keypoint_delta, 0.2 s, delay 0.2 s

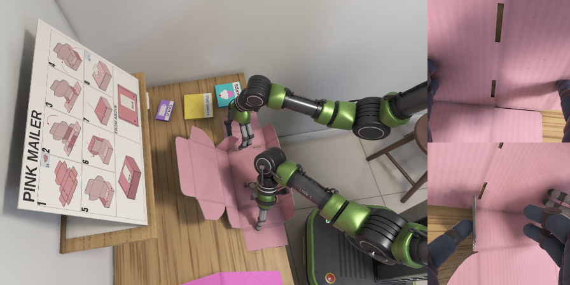R 28 1065 511, -8 87 -49, 61 -34 -71, 54, tips 0 -37 146, 12 35 147, -12 34 147. L 81 1128 291, -22 98 -1, 15 2 -99, 126, tips 0 75 145, 12 -75 147, -12 -74 147. Base. Camera 1966, -5 90 43, 100 5 0

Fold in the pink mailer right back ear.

R501498455523506505477495494t500501500i500501500m500500500 L500509498499500501499499501t500500500i500503501m500500500 B500500500
